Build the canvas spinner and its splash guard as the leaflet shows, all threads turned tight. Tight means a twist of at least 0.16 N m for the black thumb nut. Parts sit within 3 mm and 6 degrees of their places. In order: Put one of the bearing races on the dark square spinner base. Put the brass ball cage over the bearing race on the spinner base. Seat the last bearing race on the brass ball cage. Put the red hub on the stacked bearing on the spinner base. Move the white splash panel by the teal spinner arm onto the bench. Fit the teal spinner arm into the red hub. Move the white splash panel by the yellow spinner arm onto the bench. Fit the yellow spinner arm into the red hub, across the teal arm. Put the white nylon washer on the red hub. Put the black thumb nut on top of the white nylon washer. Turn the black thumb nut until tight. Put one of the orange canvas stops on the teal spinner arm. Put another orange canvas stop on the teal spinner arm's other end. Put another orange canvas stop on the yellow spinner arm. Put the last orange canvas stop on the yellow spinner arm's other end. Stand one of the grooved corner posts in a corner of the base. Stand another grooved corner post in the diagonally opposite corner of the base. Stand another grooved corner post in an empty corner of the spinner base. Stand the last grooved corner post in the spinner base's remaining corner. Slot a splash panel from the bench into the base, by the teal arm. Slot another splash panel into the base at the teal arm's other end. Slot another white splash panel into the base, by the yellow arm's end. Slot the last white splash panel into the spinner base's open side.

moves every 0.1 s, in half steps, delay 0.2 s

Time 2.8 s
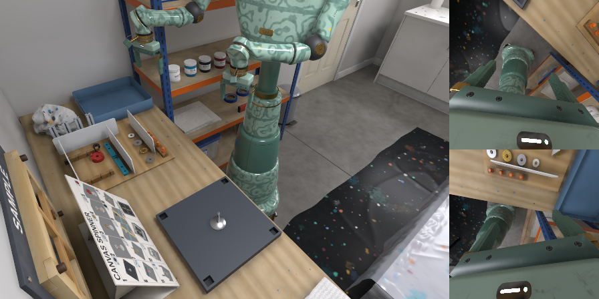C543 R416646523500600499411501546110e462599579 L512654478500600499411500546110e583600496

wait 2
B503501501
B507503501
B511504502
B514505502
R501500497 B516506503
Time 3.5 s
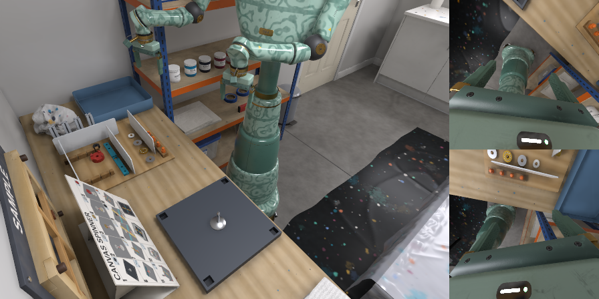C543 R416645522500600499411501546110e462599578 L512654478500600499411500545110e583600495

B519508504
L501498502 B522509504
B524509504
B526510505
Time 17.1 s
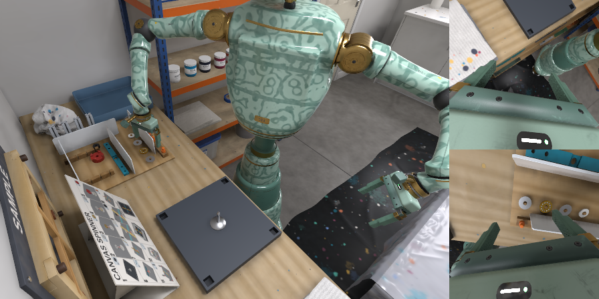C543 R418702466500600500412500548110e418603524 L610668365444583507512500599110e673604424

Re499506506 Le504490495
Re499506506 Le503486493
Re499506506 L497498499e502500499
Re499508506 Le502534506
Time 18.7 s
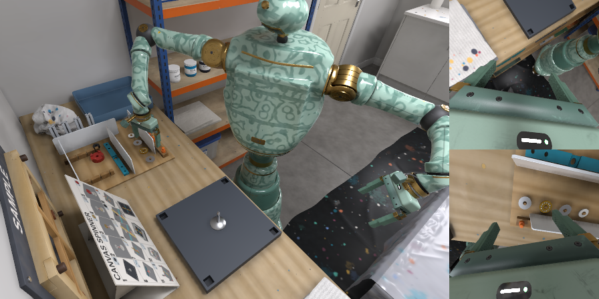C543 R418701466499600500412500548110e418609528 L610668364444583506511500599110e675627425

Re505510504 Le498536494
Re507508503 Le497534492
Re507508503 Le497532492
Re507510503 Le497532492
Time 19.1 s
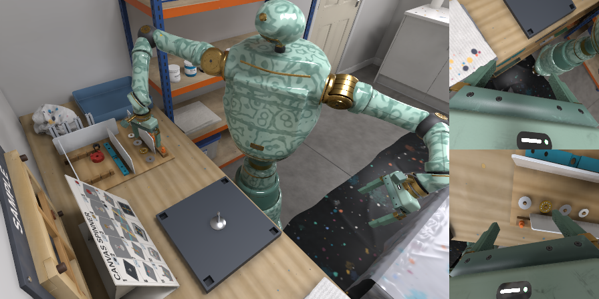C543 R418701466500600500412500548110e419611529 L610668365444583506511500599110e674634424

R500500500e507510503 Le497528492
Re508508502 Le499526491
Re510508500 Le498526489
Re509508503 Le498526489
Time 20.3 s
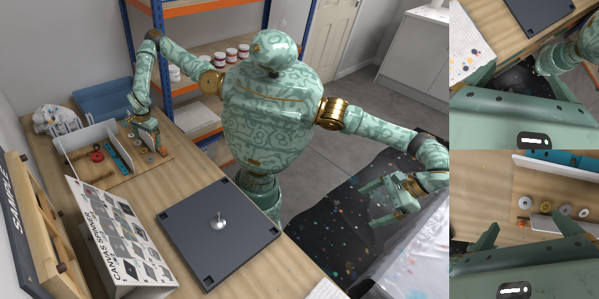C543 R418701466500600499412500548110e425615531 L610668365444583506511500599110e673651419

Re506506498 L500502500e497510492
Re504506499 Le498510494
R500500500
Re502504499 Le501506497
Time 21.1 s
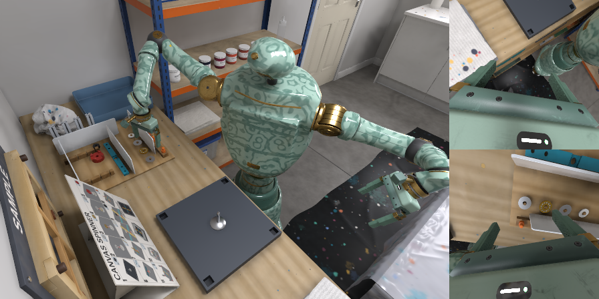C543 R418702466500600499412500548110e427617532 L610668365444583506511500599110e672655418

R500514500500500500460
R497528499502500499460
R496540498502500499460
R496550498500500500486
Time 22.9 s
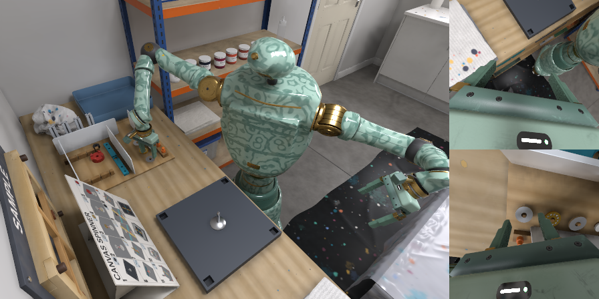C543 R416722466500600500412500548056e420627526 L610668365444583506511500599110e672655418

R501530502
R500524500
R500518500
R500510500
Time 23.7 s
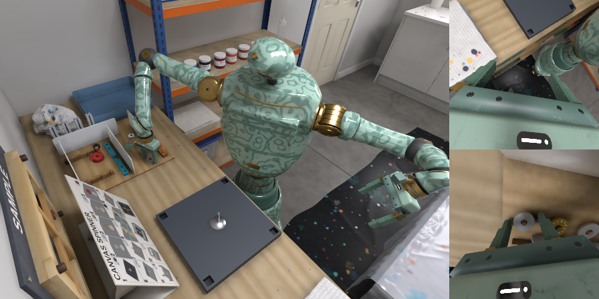C543 R417731466500600500413500549056e418633524 L610668365444583506511500599110e672655418

R500500500500500500478
hold
hold
hold
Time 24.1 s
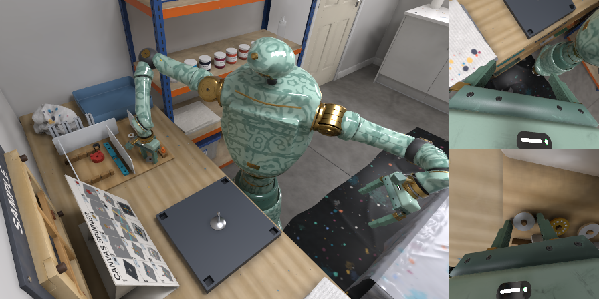C543 R417731466500600500413500549038e418633524 L610668365444583506511500599110e672655418

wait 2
R500488500
R501476497
R505462489500498500500
R511456473500496500500
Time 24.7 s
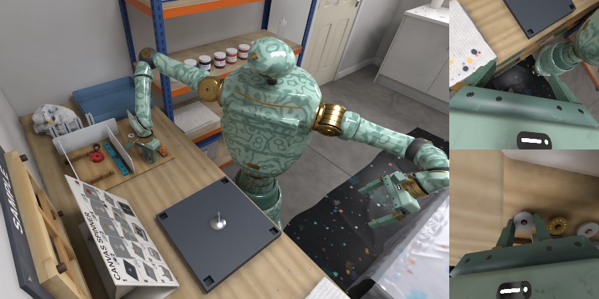C543 R417729466500600500413500549038e418632524 L610668365444583506511500599110e672655418

R523462445500494500500
R533474421500492500500
R540480407500492500500
R546482401500492500500
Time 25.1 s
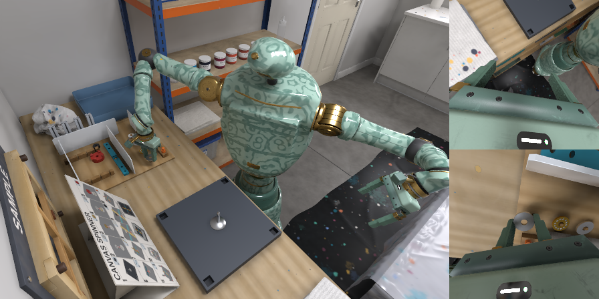C543 R420721457500600500411500546038e417633523 L610668365444583506511500599110e672655418

R550482400500490500500
R551480402498490501500e495612397
R558478404498488501500
R562478407498488501500
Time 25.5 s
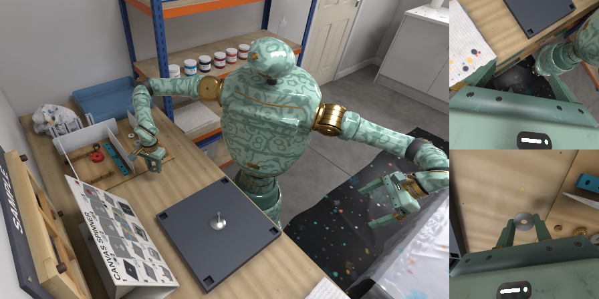C543 R430717436501600501408501540038e412659509 L610668365444583506511500599110e672655418

R568480412500488500500
R573480419500490500500
R579478421498490501500
R583478426498490501500e534506394
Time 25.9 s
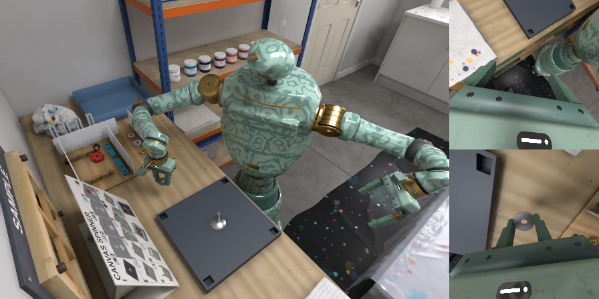C543 R444713417500600501405500531038e414672484 L610668365444583506511500599110e672656417

R587478433499488498500e540502400
R592478437499488498500e545494403
R596478442499490498500e550490407
R596480446499490498500e557488413
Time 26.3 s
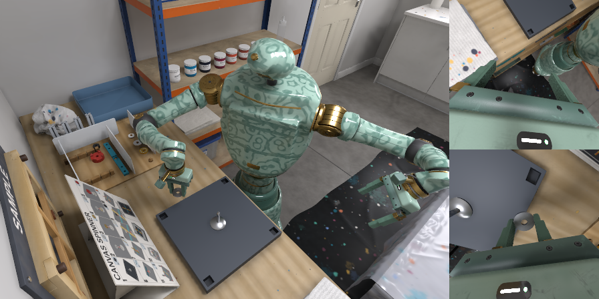C543 R462708401500600501403500524038e421673460 L610668364444583506511500599110e672656417

R597482450499490498500e561488419
R593482456497490499500e564488427
R583488462497492499500e561492441
R572496470499492498500e556498454
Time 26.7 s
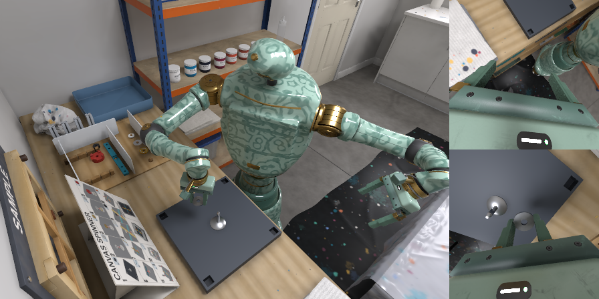C543 R483704389500600501401500516038e433670441 L610668364444583506511500599110e672656417

R555500477e543502468
R539502486499496498500e531504479
R519500492e516504491
hold
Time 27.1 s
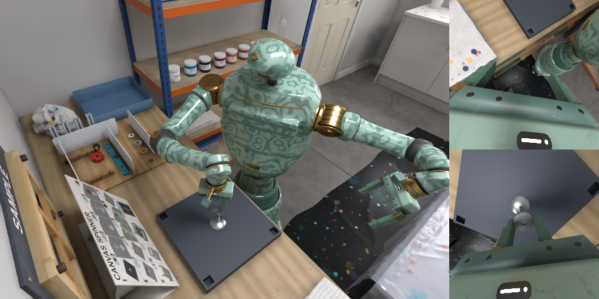C543 R497703383500600501401500512038e445668430 L610668364444583506511500599110e672656417

R499500503
hold
hold
R501508502
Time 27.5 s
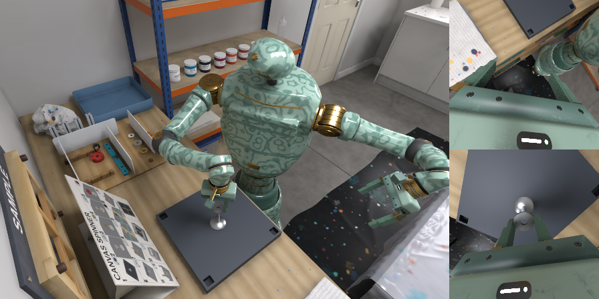C543 R499704382500600500401500511038e447669429 L610668365444583506511500599110e672656417

R501518504
R501526504
R501528502
R501526502
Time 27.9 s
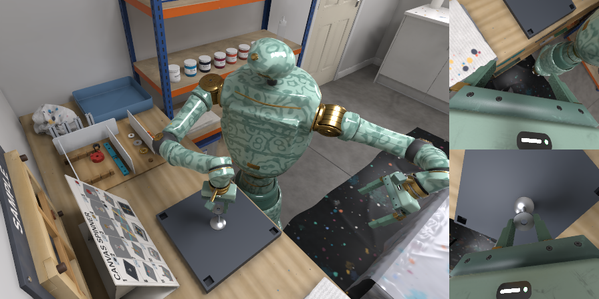C543 R499706383500600500401500511038e447671429 L610668364444583506511500599110e672656417

R501522502
R501516502500500500500
R500512500
hold
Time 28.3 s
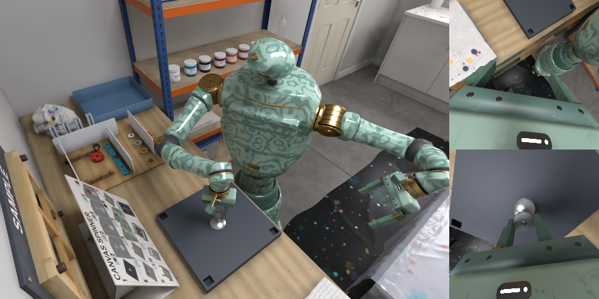C543 R499712383500600500401500511038e448675431 L610668364444583506511500599110e672656417

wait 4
R499498503
hold
hold
hold
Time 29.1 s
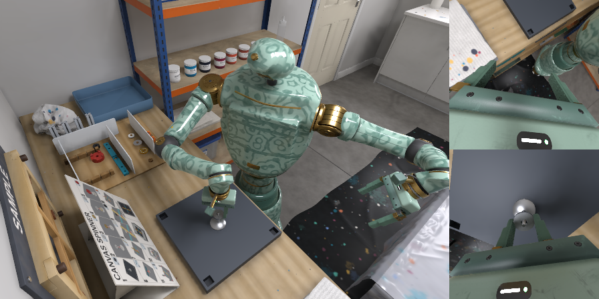C543 R499713383500600500401500511038e448676431 L610668364444583506511500599110e672656417

R499506503e506512501
R501516502
R499526503
R499532503
R499532503
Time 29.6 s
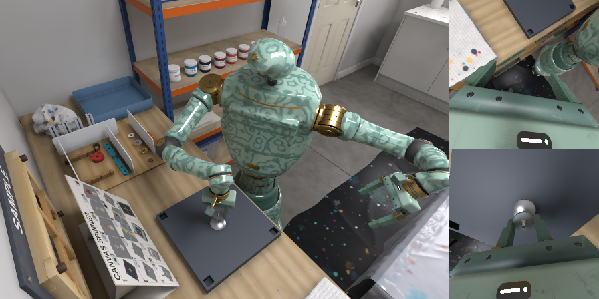C543 R499715383500600500401500511038e449679432 L610668364444583506511500599110e672656417

R499530503
R499522503
R499516503
hold
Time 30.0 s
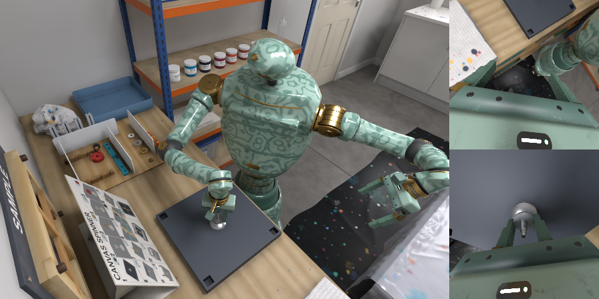C543 R499721383501600500401501511038e450684434 L610668364444583506511500599110e672656417

hold
hold
R499500503500500500518
hold
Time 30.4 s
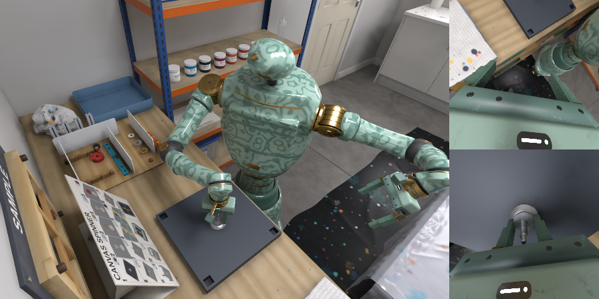C543 R499724383500600500401500511038e450685434 L610668364444583506511500599110e672656417

hold
R500498500
hold
hold
hold
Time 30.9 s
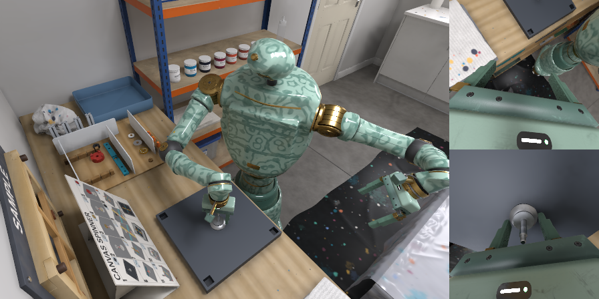C543 R499724383500600500401500511056e450685434 L610668364444583506511500599110e672656417

R500488500
R500474500
R497458502e492472488
R493442505e485460489
R484426511500504500500e470440489
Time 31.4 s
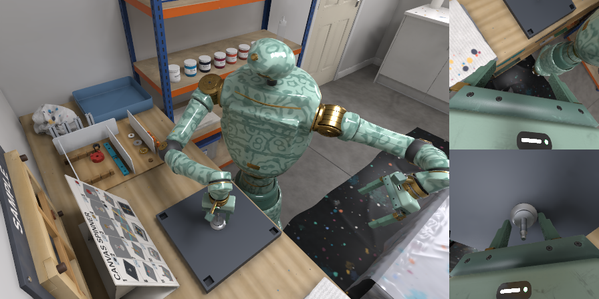C543 R499721383501600500401500511056e450683433 L610668364444583506511500599110e672656417

R469420519501506502500e457432498
R442444535502512499500e440452526
R416478550502516499500e425478556
R404502561500518500500e421496576
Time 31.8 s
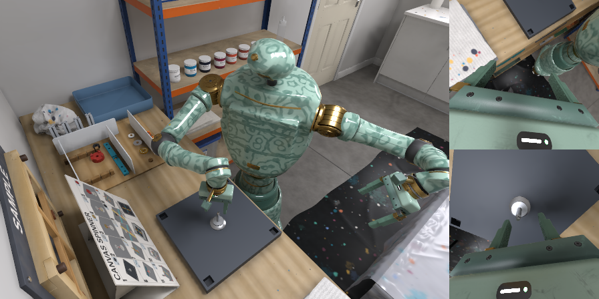C543 R494705386500600500401500514056e440670434 L610668364444583506511500599110e672656417

R402510562501518502500e427504584
R405514563503520501500e434506591
R406516564503520501500e440502597
R405516567501520502500e448502604
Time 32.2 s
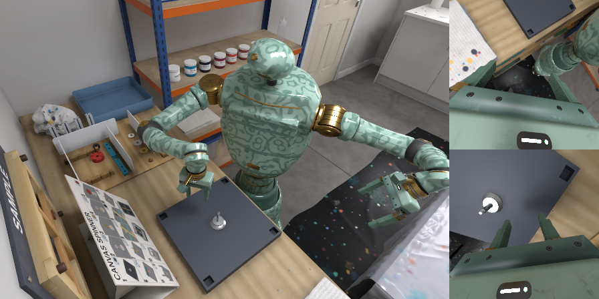C543 R474705398500600500404500527056e424670452 L610668365444583506511500599110e672656417

R407516569500518500500e455500608
R408514571500518500500e464496610
R410514571501518502500
R413514572503520501500
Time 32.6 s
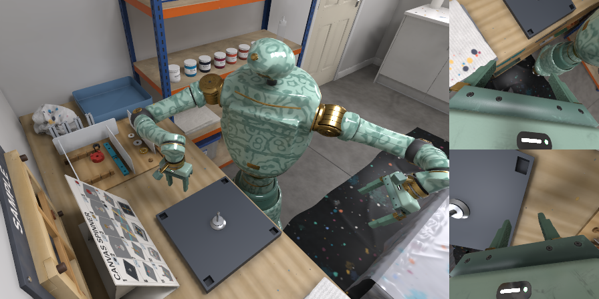C543 R457708411501600500408501539056e416670469 L610668365444583506511500599110e672656417

R414514576503520501500
R416514579501518502500
R419514580501518502500
R422514580501518502500
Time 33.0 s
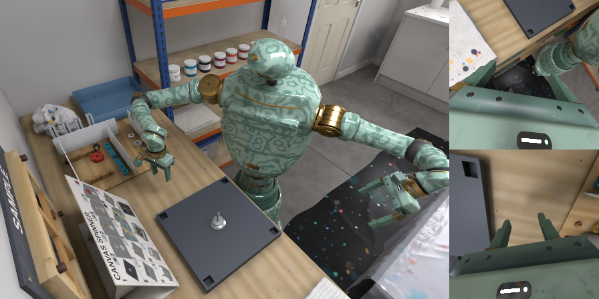C543 R438711426501600500414501552056e411665493 L610668365444582506511500599110e672656417

R423514582500518500500
R424514584500518500500
R427512584500520500500
R428512583500520500500
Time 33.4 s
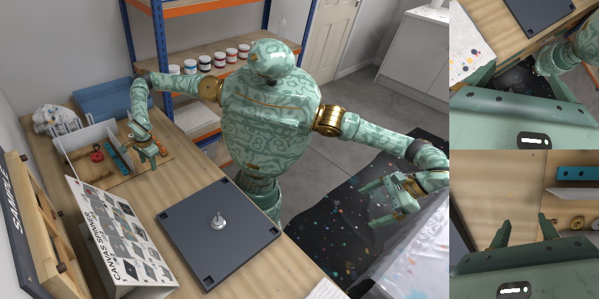C543 R421714444500600500422500563056e413649515 L610668365444583506511500599110e672656417

R433512580500518500500
R440512572500514500500
R451510560502512499500
R463506545503510501500
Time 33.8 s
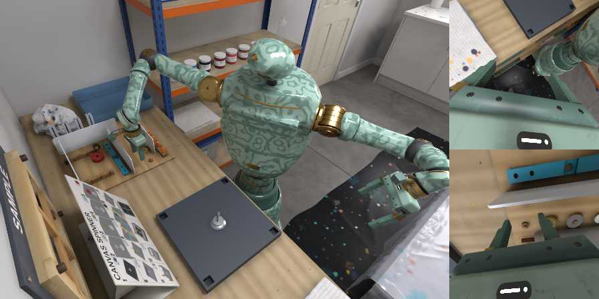C543 R405717461500600500432500573056e419632526 L610668365444583506511500599110e672656417

R474504533501508502500
R487502516
R496500505
hold
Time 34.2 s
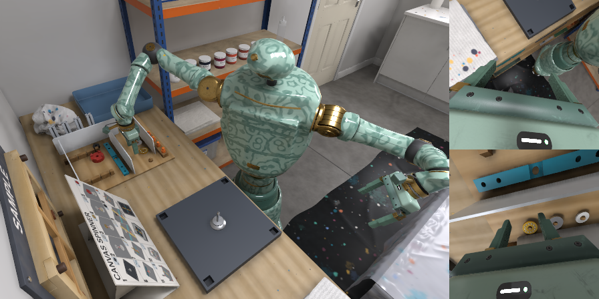C543 R396719472500600500438500578056e422628529 L610668365444583506511500599110e672656417

hold
hold
R510502508
R517506515
R526510521
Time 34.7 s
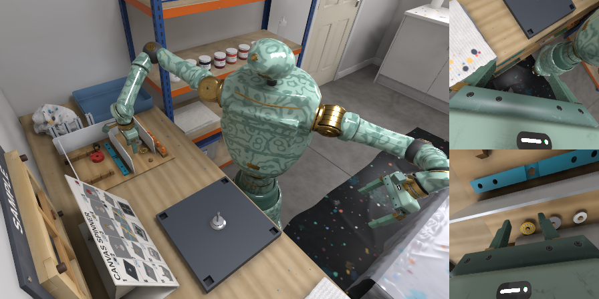C543 R396719472500600500438500578056e422628529 L610668365444583506511500599110e672656417

R531514525e511494516
R533518526e510492515
R531522525
R521528517
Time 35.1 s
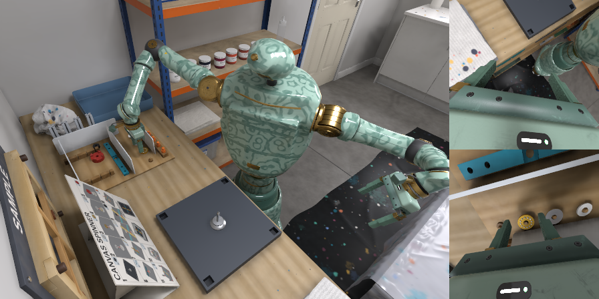C543 R402722477500600500438500578056e424625531 L610668365444583506511500599110e672656417

R510532508
R501526502
R498518501
hold
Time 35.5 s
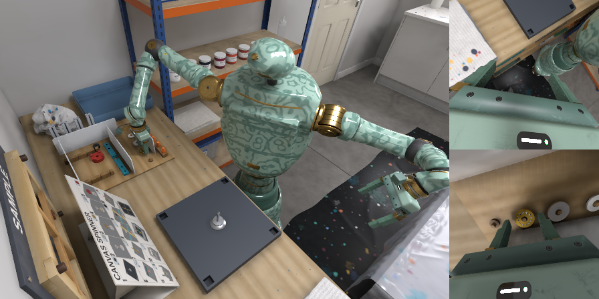C543 R406728480500600501438499578056e424626532 L610668365444583506511500599110e672656418

R501502502
hold
hold
R500500500500500500474
hold
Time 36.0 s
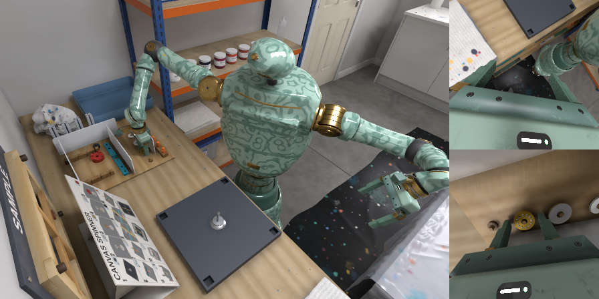C543 R406730480500600501438499578056e423627531 L610668365444583506511500599110e672656417

hold
hold
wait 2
R500488500
R501476497
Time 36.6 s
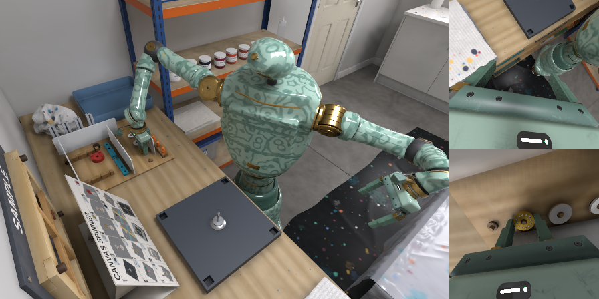C543 R406730480500600501438499578041e423627531 L610668365444583506511500599110e672656417

R504464488500498500500
R508458470499496498500
R514466442500492500500
R521480418500488500500
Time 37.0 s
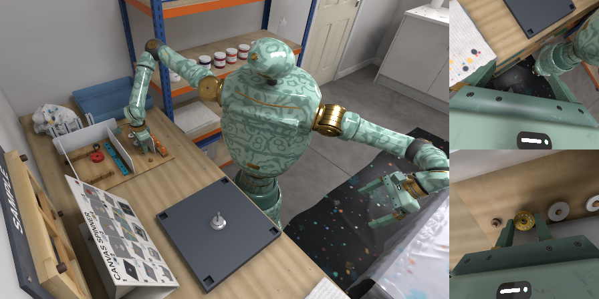C543 R406724478500600500437499578041e424624531 L610668365444583506511500599110e672656417

R525486403500484500500
R528486396498484501500
R534484394498484501500
R537484395499484498500
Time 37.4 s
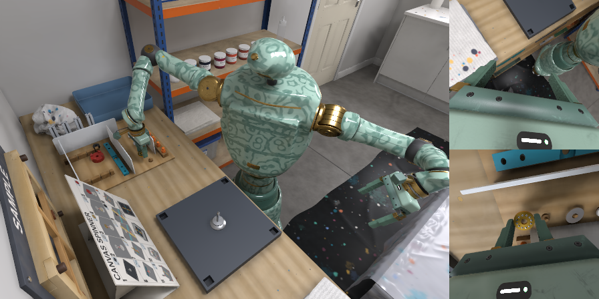C543 R410720463500600501431499572041e419631526 L610668365444583506511500599110e672656417

R540484395499482498500
R544484397498482501500e487604407
R551482402499482503500e495582397
R558482404498482501500
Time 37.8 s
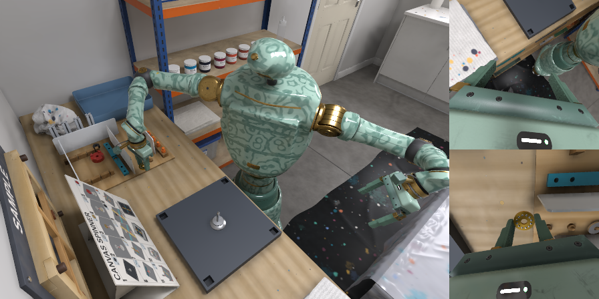C543 R419716437501600500421501562041e412659506 L610668365444583506511500599110e672656417

R564484410500482500500
R570482415500482500500
R578482422498480501500
R584482428498480501500
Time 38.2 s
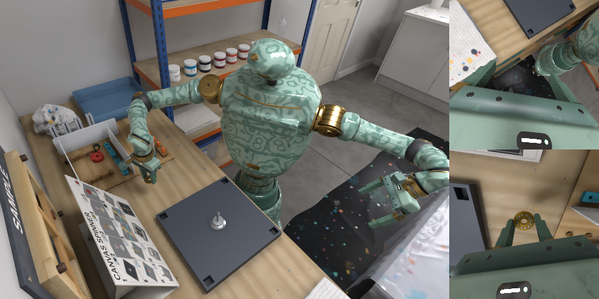C543 R430713419500600501415500552041e412668489 L610668365444583506511500599110e672656417

R588482434499482498500
R593482441499482498500e537506409
R598484448499482498500e542504413
R601484453499482498500e544498416
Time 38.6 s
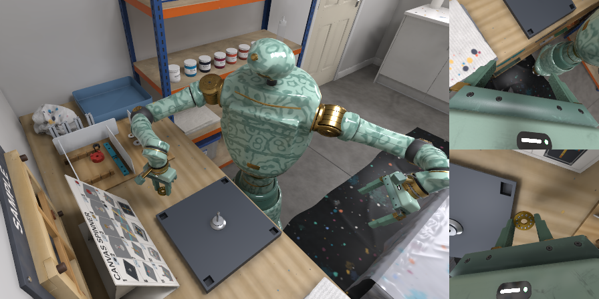C543 R447709403500600501408500540041e417671467 L610668365444583506511500599110e672656417

R604482458499484498500e548492418
R605482462499484498500e553490422
R603484466500484500500e560490428
R598486469500484500500e561492434
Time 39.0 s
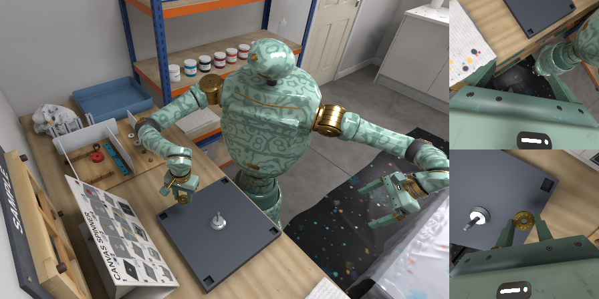C543 R469706392500600501404500527041e427670448 L610668364444583506511500599110e672656417

R587488474499486498500e558494446
R574492481499490498500e549496459
R556494486499492498500
R539496490499494498500
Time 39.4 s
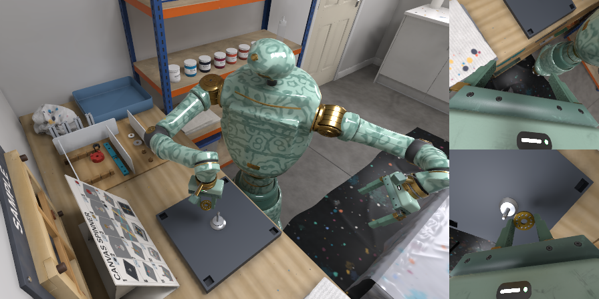C543 R490703385500600501401500516041e440668433 L610668364444583506511500599110e672656417

R521496495
hold
hold
hold
